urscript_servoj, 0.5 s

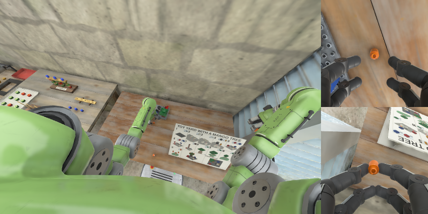R joints 32 -7 84 40 111 158 -33, 457 -435 336, 0 0 -100, -36 93 0, 9, tips 18 -13 145, 18 12 146, -18 6 143, -18 -4 143. L joints -1 -12 47 49 31 -100 10, 471 192 48, 0 0 -100, -93 37 0, 39, tips 19 27 147, 18 -28 147, -18 -27 146, -18 28 146. Torso joints 788. Base. Camera 102 16 900, 51 14 -85, 25 -97 0
servoj([0.5637, -0.1139, 1.4607, 0.6898, 1.9337, 2.7658, -0.5714]) # right
rq_move(237) # right
set_thumb([0.018, -0.013, 0.145]) # right
set_index([0.018, 0.012, 0.146]) # right
set_middle([-0.018, 0.006, 0.143]) # right
set_ring([-0.018, -0.004, 0.143]) # right
servoj([-0.0113, -0.2153, 0.8225, 0.8465, 0.5398, -1.7488, 0.1716]) # left
rq_move(176) # left
set_thumb([0.019, 0.027, 0.147]) # left
set_index([0.018, -0.028, 0.147]) # left
set_middle([-0.018, -0.027, 0.146]) # left
set_ring([-0.018, 0.028, 0.146]) # left
set_torso([0.788])
set_base([0.000, 0.000, 0.0000])

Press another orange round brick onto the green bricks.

rq_move(255) # right
set_thumb([0.018, 0.013, 0.131]) # right
set_index([0.018, -0.025, 0.123]) # right
set_middle([-0.018, -0.023, 0.125]) # right
set_ring([-0.018, 0.024, 0.124]) # right
servoj([-0.0124, -0.2072, 0.8052, 0.8396, 0.5275, -1.7227, 0.1626]) # left
rq_move(175) # left
set_ring([-0.018, 0.027, 0.147]) # left
set_base([0.000, 0.000, -0.0002])
